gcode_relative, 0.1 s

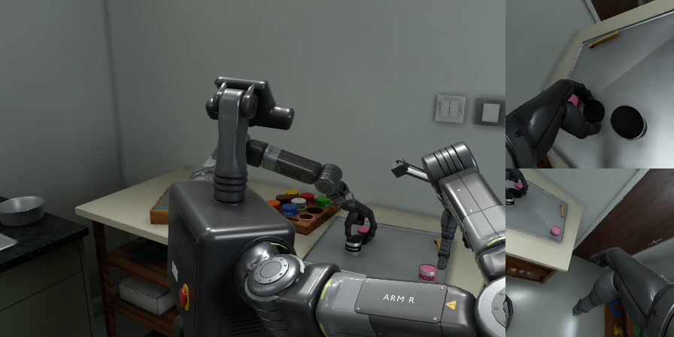R 416 -187 231, 0 0 -100, 94 34 0, 96, tips 15 -12 123, 21 106 124, 4 106 125, -13 107 122, -28 104 102. L 541 312 20, 0 0 -100, -100 8 0, 46, tips 15 -16 124, 24 -77 125, 7 -77 125, -10 -40 60, -21 -40 55. Base. Camera -221 -781 646, 34 89 -29, 93 -36 -1

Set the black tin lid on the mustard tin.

T2 G91 G1 X-0.6 Y-0.8 Z16.3 A0.0 B0.0 C0.0 S30.8
T2 M100 (ring) 0.0 -0.9 -1.8
